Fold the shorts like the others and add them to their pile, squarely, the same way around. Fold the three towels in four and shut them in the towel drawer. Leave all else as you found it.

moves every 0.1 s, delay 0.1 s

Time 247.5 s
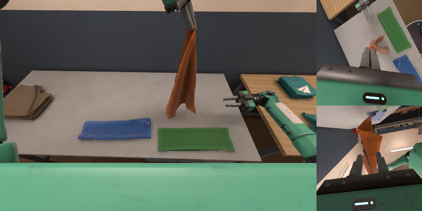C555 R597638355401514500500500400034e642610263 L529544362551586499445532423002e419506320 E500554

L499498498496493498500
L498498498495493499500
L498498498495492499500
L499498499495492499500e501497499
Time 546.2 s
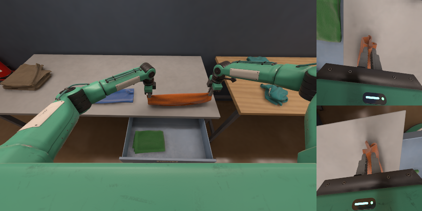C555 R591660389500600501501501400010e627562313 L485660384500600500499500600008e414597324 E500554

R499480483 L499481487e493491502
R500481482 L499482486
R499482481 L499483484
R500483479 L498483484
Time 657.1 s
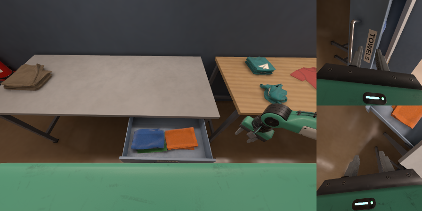C554 R610651308500600500429500570050e663559242 L509698272499549587499413549032e424654252 E500554

L511536501499501500500
L506525502
hold
L499501499
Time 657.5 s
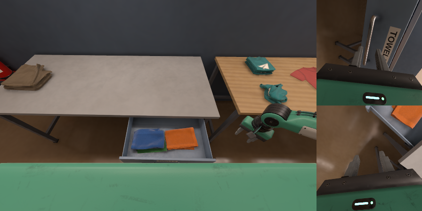C554 R610652308500600500429500570050e662559242 L512710272499550587500413550032e428655250 E500554

hold
L500500500
L500503506
L500507512
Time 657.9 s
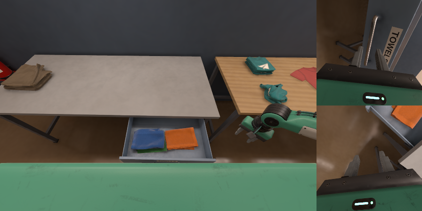C554 R610652308500600500429500570050e663559242 L513711272500550587500413550032e428655250 E500554

L500509516
L500509517
L500509516
L500509515e502499510
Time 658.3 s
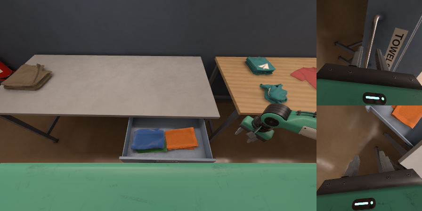C554 R610652308500600500429500570050e662559242 L513715279499550587500413550032e429655253 E500554

L500506511e502499509
hold
hold
hold
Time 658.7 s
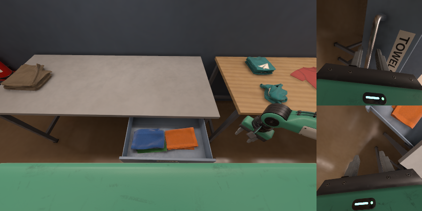C555 R610651308500600500429500570050e662559242 L513717283500550587500413550032e429655255 E500554

hold
L499499499500500499468
hold
hold
hold
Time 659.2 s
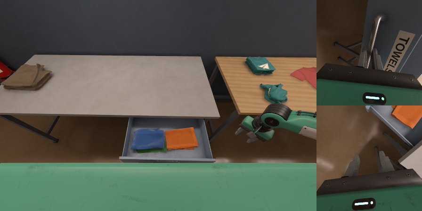C554 R610651308500600500429500570050e663559242 L513717283500550587499413550011e429655255 E500554

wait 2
L499500500
L499500502
L499500506
L500500510
L500500514
L500500517
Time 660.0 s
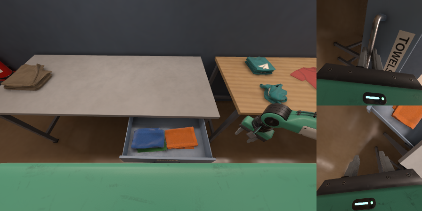C554 R610651308500600500429500570050e663559242 L513717285500550587500413550012e429654256 E500554

L500500520
L500500522
L500500523
L500500525
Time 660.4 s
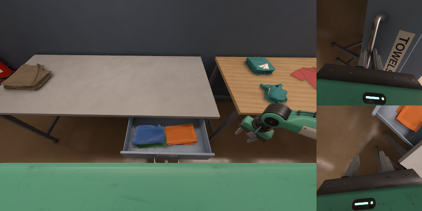C554 R610651308500600500429500570050e663559242 L513717292500550586500414550012e429654259 E500554

L500500525
L500500525
L500500525
L500500525
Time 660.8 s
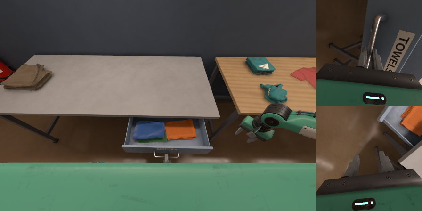C554 R610651308500600500429500570050e663559242 L513717304500550586500414550012e429652265 E500554

L500500524
L500500524
L500500525
L500500524
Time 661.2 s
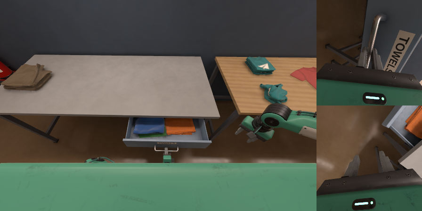C554 R610651308500600500429500570050e663559242 L514717314500550586500414550012e429651269 E500554

L500500524
L500500524
L500500524
L500500525
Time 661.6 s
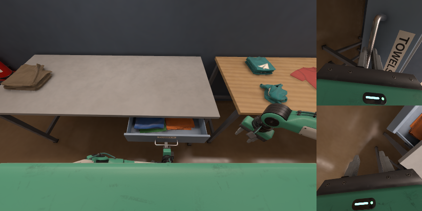C554 R610651308500600500429500570050e663559242 L514717322500550586500414550012e429650272 E500554

L500500525
L500500524
L500500524
L500500524
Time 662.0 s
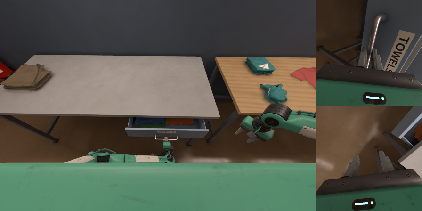C554 R610651308500600500429500570050e663559242 L514717334500550586500414550012e431648277 E500554

L500500524
L500500523
L500500523
L500500520
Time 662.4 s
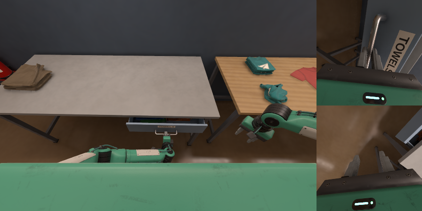C554 R610651308500600500429500570050e663559242 L514717344500550586500414550012e433646281 E500554

L500500517
L500500514
L500500512
L500500509
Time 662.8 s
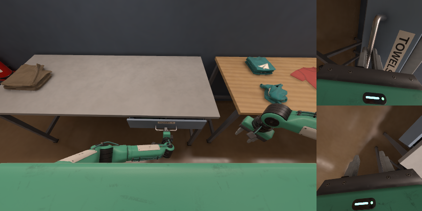C555 R610651308500600500429500570050e663559242 L514717350500550586500414550012e434645282 E500554

L500500506
L500500503
hold
hold
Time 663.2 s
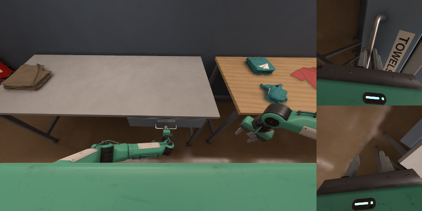C555 R610651308500600500429500570050e663559241 L514717353500550586500414550012e435645283 E500554

L500500501
L500500502
L500500504
L500500504
L500500504
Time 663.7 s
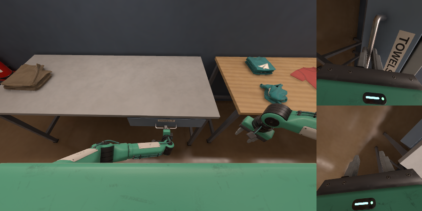C555 R610651308500600500429500570050e663559242 L514717354500550586500414550012e435645284 E500554

L500500504
L500500505
L500500505
L500500504
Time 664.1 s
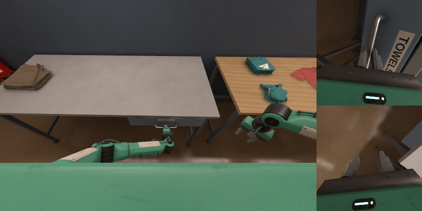C555 R610651308500600500429500570050e663559242 L514717356500550586500414550012e436644285 E500554

L500500503
L500500503
hold
L500500502
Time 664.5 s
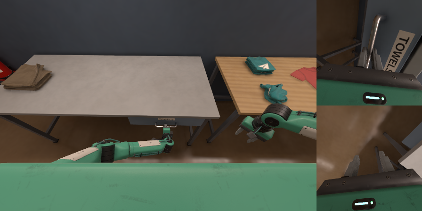C555 R610651308500600500429500570050e663559242 L514717357500550587500413550012e436644285 E500554

L500500502
L500500503
L500500503
L500500503
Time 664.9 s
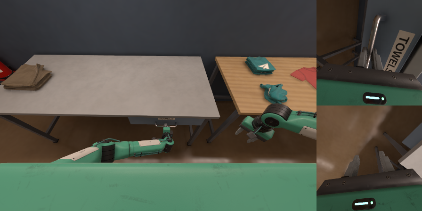C555 R610651308500600500429500570050e663559242 L514717358500550587500413550012e437644285 E500554

L500500503
L500500504
L500500505
L500500500500500500500
hold
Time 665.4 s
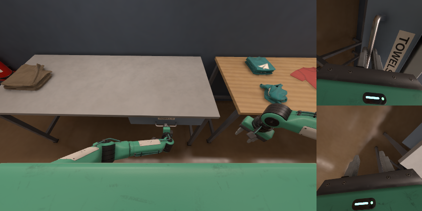C554 R610651308500600500429500570050e663559242 L514717358500550586500414550012e437644286 E500554

hold
hold
hold
hold
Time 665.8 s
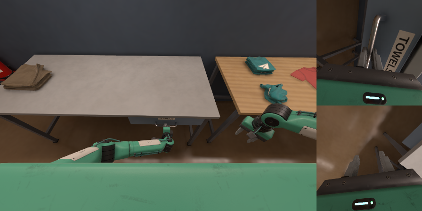C555 R610651308500600500429500570050e663559242 L514717358500550586500414550012e437644285 E500554

L499499499
hold
hold
hold
L500499499500500500522
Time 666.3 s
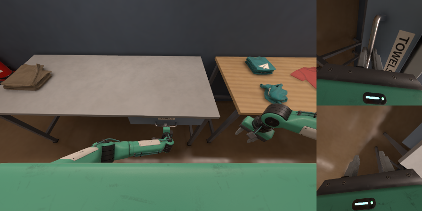C555 R610651308500600500429500570050e662559241 L514717358500550586500414550012e436644285 E500554

hold
hold
hold
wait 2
L499495492
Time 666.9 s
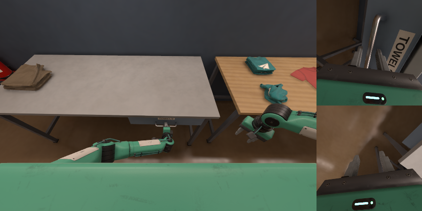C555 R610651308500600500429500570050e662559241 L514717358500550586500414550034e437644285 E500554

L499492485
L499490481500499500500
L498489481
L498489481501499500500
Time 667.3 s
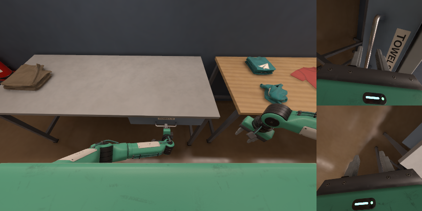C555 R610651308500600500429500570050e663559241 L514714352500551586500414551034e434645283 E500554

L499490482
L500493489
hold
hold
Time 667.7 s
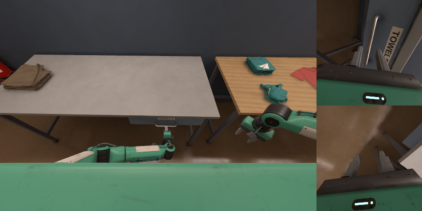C555 R610651308500600500429500570050e663559241 L514710346499550587499413550034e431646281 E500554

hold
L487490487497498497540
L475482474495497494540e464499493
L468478470494496493540
L468478473494496493540
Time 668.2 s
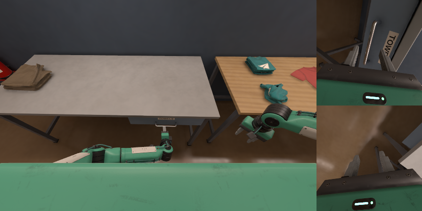C555 R610651308500600500429500570050e662559241 L509706341499553585495415553063e423646278 E500554

L468478476494496493528
L468477479493495493500
L467476482492493493500e465491490
L465476483492491493500e467490491
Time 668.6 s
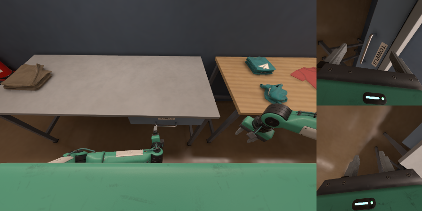C555 R610651308500600500429500570050e663559241 L496697330500561579482422561110e406644273 E500554

L464476484491490493500
L464475485491490492500
L464474486491491492500
L463474487491491493500
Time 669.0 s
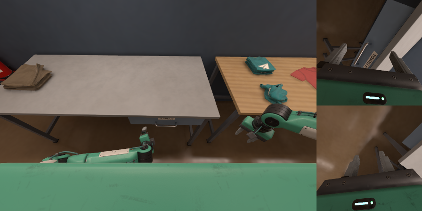C555 R610651308500600500429500570050e663559241 L481686324498571570466434566110e392640268 E500554

L463475488490490493500
L463475488490490492500e467478492
L462476489491490492500
L462476490491490493500
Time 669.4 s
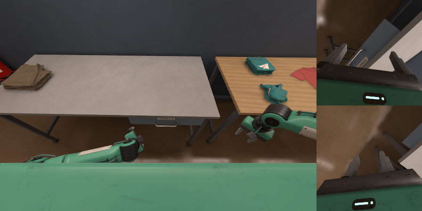C555 R610651308500600500429500570050e663559241 L466676318498581559449449569110e377632263 E500554

L463478491491490493500
L463479492491490493500
L462481493490489494500
L461482493490488496500
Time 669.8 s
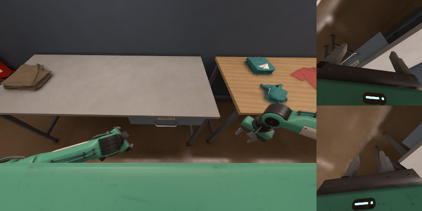C555 R611651308500600500429500570050e663559241 L450666315500588547434464566110e363619258 E500554

L461482493490487496500
L461482493491486496500
L461483493491486496500
L460485494490487496500
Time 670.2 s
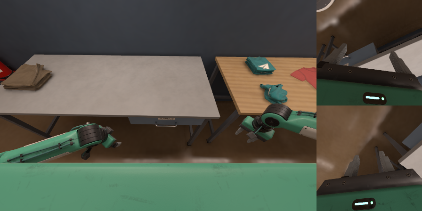C555 R611651308500600500429500570050e663559241 L432657311498595532419480555110e348598252 E500554

L460485495490487496500
L463486496491488496500
L477491497494492497500
hold
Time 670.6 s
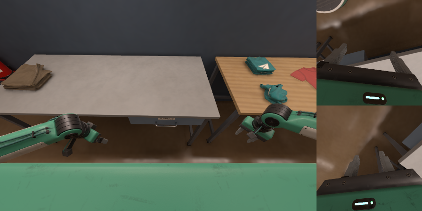C555 R611651308500600500429500570050e663559241 L416651310500598518409492541110e341580247 E500554

hold
hold
hold
hold
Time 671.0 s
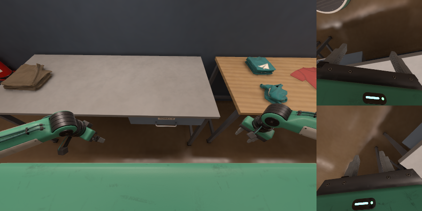C555 R611651308500600500429500570050e663559241 L415651310500598517409493541110e341580247 E500554

hold
hold
hold
hold
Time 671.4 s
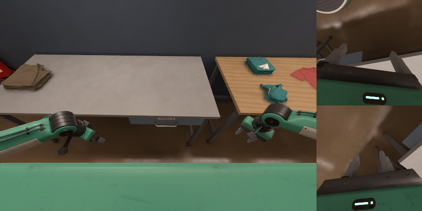C555 R611651308500600500429500570050e663559241 L415651310500598518409493541110e341580247 E500554

hold
hold
hold
hold
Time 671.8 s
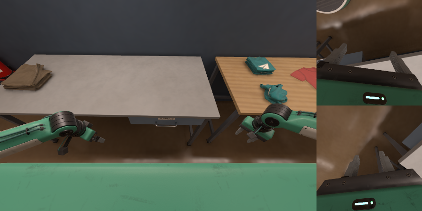C555 R611651308500600500429500570050e663559241 L415651310500598518409493541110e341580247 E500554

done
